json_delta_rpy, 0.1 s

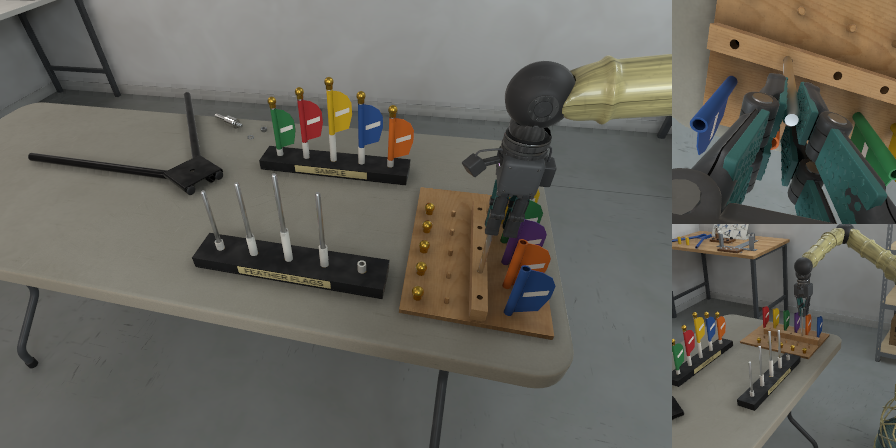R 592 -345 909, 0 0 -100, 75 -66 0, 9. Camera 235 129 1394, 68 -31 -66, -45 -89 -5

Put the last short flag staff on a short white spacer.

{"arm": {"position": {"x": 0.3, "y": 0.7, "z": 6.2}, "grip": 0.00}}
